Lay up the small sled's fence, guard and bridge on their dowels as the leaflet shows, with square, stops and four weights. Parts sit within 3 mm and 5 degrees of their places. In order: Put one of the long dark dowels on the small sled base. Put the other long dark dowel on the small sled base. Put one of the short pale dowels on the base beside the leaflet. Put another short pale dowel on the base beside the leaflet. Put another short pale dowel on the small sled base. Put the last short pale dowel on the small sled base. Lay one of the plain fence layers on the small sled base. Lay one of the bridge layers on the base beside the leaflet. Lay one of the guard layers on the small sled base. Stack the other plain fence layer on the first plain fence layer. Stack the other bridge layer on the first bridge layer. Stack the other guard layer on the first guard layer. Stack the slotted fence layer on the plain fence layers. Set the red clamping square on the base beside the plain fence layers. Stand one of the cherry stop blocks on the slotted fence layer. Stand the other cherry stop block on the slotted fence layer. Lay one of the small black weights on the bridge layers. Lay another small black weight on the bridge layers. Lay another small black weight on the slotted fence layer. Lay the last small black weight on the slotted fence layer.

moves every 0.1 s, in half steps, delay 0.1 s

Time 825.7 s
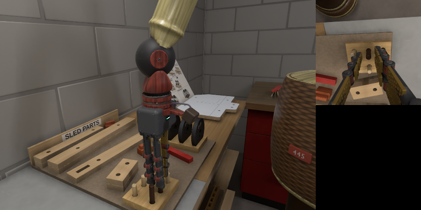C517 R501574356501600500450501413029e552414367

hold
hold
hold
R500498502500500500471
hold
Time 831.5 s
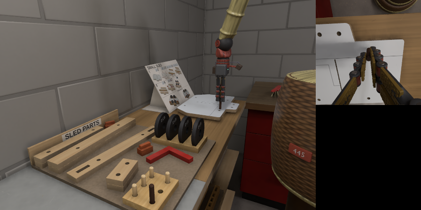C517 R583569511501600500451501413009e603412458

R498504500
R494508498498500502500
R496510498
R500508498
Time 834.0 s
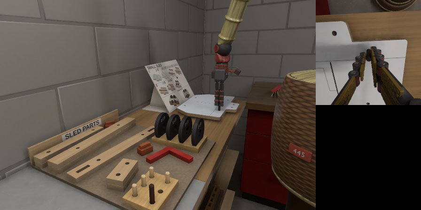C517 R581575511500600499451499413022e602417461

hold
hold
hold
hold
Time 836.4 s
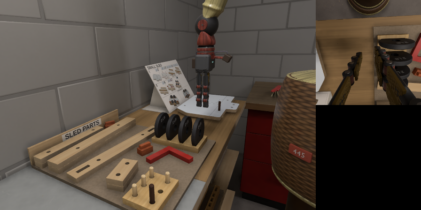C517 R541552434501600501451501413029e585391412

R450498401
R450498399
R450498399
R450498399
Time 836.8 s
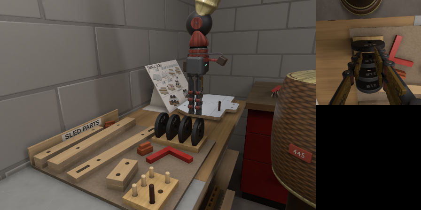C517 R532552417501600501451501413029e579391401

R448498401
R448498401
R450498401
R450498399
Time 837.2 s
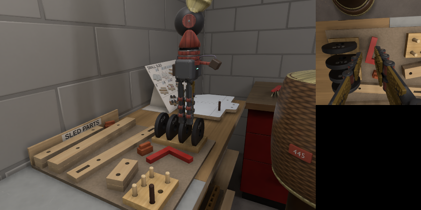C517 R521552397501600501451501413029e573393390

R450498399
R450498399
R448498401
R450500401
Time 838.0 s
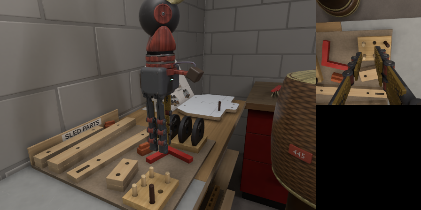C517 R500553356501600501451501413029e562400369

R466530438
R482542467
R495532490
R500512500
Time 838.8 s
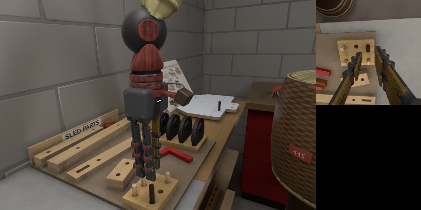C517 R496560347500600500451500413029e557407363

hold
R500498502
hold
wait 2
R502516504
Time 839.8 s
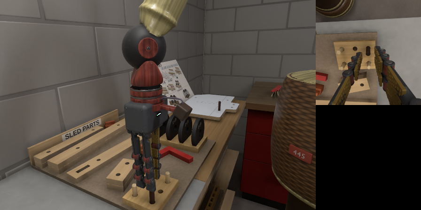C517 R495570347501600501451501413029e552414363

R504530502
R504516502
hold
hold
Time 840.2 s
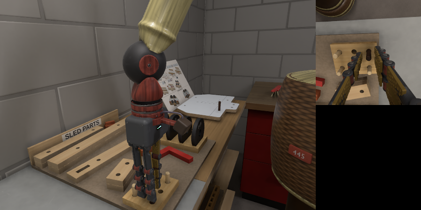C517 R495574347501600501451501413029e550417362

hold
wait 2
R502498500498500500471
hold
hold
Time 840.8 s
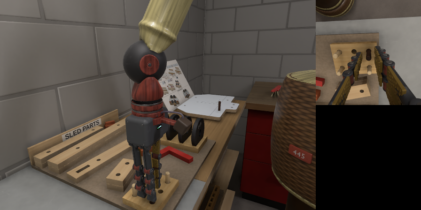C517 R496574347501600500451501413029e550417362

hold
hold
hold
hold
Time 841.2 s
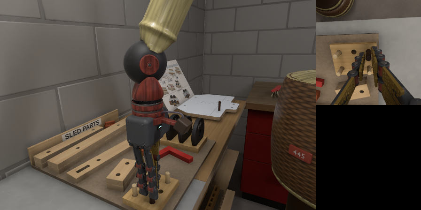C517 R496574347501600500451500413010e550417362

hold
hold
hold
hold
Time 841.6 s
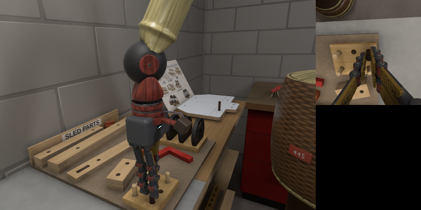C517 R496574347501600500451500413009e550417362

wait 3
R502496502
hold
hold
R502470502
R504442504
R509412512
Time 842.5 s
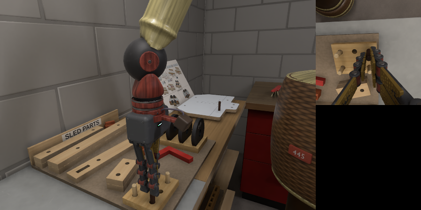C517 R495569347500600500451500413009e553413363

R522404527
R537414550
R554438571
R565470586
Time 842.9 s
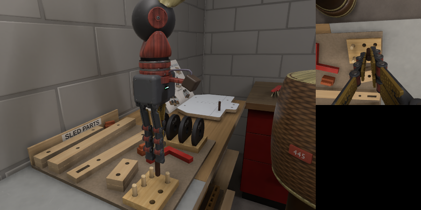C517 R504552358500600500451499413009e564399369

R570490594
R572502596
R570502594
R572502594
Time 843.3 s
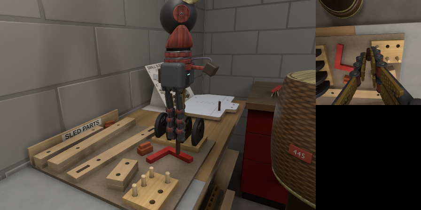C517 R518552377500600499451499413009e572394379

R572504596
R570504596
R570504596
R566502596504500500500
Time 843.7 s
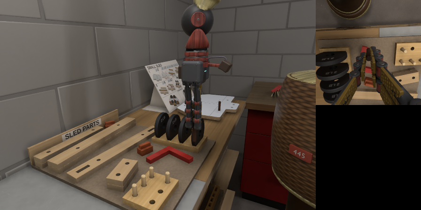C517 R532553397500600499451499413009e578391390

R568502598
R566502598
R566504600
R564504600
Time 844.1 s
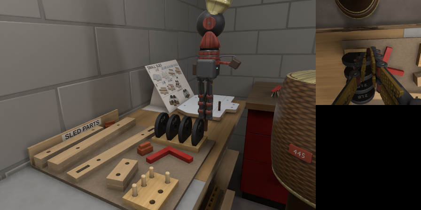C517 R545554417500600499451499413009e584390401

R562502601
R564502600
R562502601
R562504601
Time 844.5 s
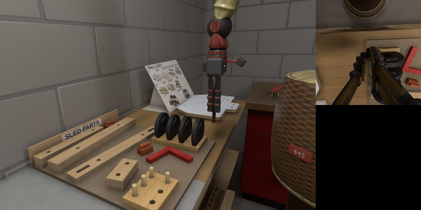C517 R556555435500600499451499413009e590390413

R560504601
R558502603
R556502605
R558502603
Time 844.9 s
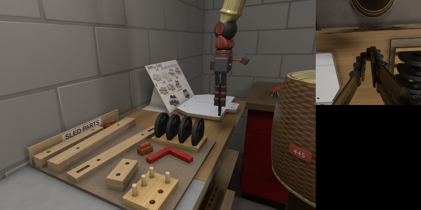C517 R567556456500600499451499413009e596392425

R556502605
R554502605
R552502605
R552504605
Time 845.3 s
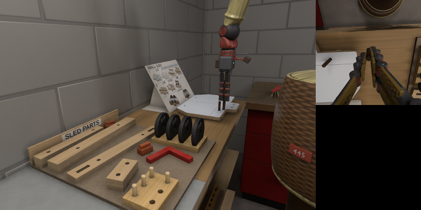C517 R578557477500600499451499413009e602395436

R550502607
R550502607
R548502607
R548504607
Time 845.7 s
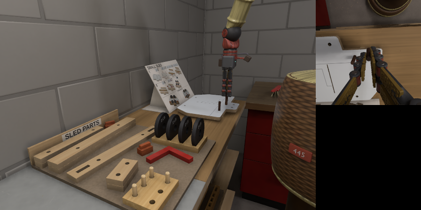C517 R587558499500600499451499413009e608400448

R546502610
R544502610
R542502610
R542502608
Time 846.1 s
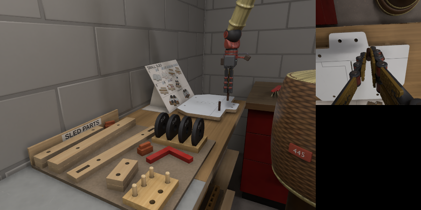C517 R596559521500600499451499413009e613408459

R540502608
R538502608
R538504608
R538508606
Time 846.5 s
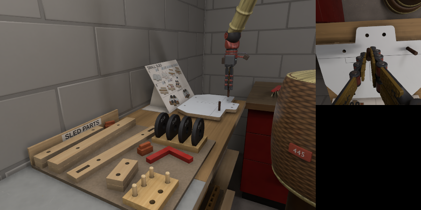C517 R604560544500600499451499413009e618418470

R536514598
R524532569
R512544537
R503534510
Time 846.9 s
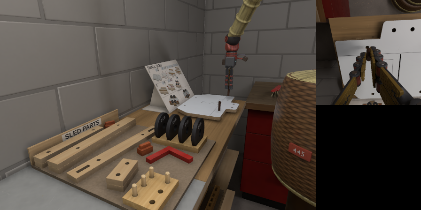C517 R610567560500600499451499413009e621431479

hold
R498496496
hold
hold
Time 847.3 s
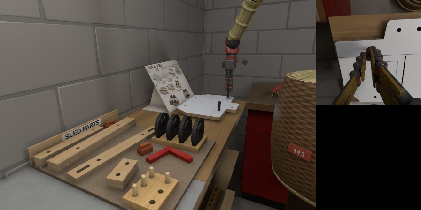C517 R610568560500600500451500413009e621432480

R496504496
R494508494
R494510492
R496508494
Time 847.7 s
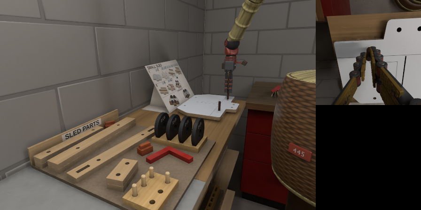C517 R609570560500600500451500413009e620433480

R498508496
R500508498
hold
R500500498
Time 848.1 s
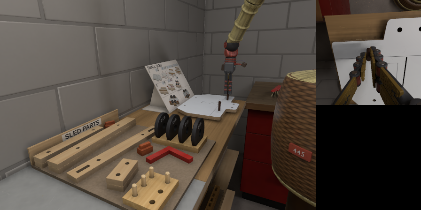C517 R609572559500600500451500413009e620434480

hold
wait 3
R498496494
hold
R498496494
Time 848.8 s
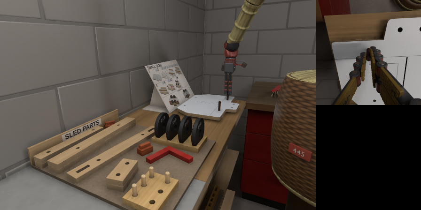C517 R609572559500600500451500413009e620434480

hold
hold
R498506494
R498514494
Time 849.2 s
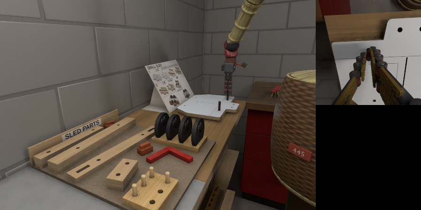C517 R609573559500600501451501413009e620434480

R498514494
hold
hold
R498500494498498500516
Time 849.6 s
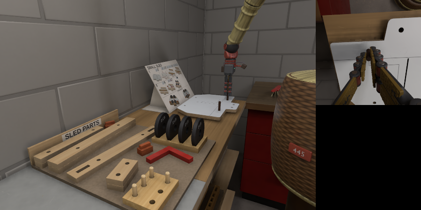C517 R608574559501600501451501413009e620435481

hold
hold
hold
hold
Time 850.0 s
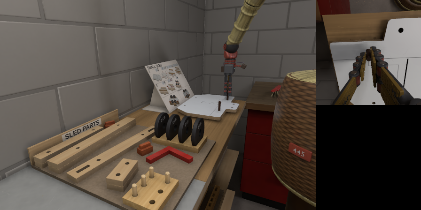C517 R608575559501600500452500412016e619436481

hold
hold
hold
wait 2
R500472498
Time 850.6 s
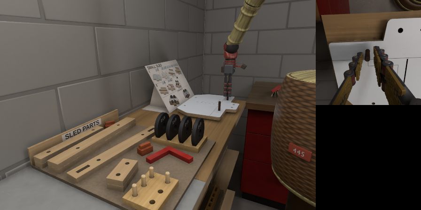C517 R608575559500600500452500412025e620436481

R498446494
R489422481
R477420457500500500504
R460438434
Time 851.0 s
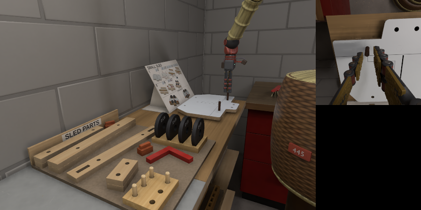C517 R606562555500600500452500412025e619425475

R447466415
R440488403
R440492403
R440494403
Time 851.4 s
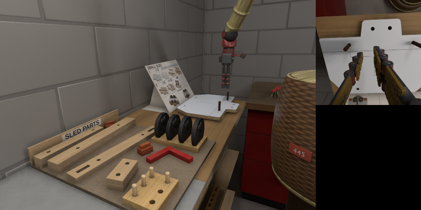C517 R597558540501600501452501412028e613414465

R442492403
R442492403
R442492403
R442492403
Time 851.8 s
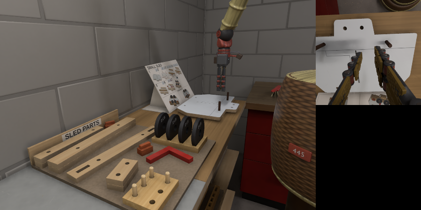C517 R583557518501600501452501412029e606406455

R444492403
R444492403
R444492403
R444492403
